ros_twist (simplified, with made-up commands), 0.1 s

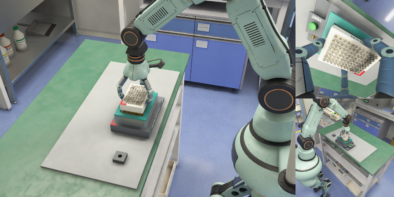R 441 -36 122, 0 0 -100, 2 100 0, 94, tips 0 -55 147, 47 27 146, -48 27 147. Base. Camera 137 881 901, 21 -74 -64, -96 -27 -1

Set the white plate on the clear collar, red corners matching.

twist: {linear: {x: 0.001, y: 0.003, z: -0.041}, angular: {x: 0.00, y: 0.00, z: 0.00}}
gripper: {position: 0.079}
thumb: {thumb_x: 0.000, thumb_y: 0.000, thumb_z: 0.000}
index: {index_x: 0.000, index_y: 0.000, index_z: 0.000}
middle: {middle_x: 0.000, middle_y: 0.000, middle_z: 0.000}
cmd_vel: {linear: {x: 0.000, y: 0.000}, angular: {z: 0.00}}
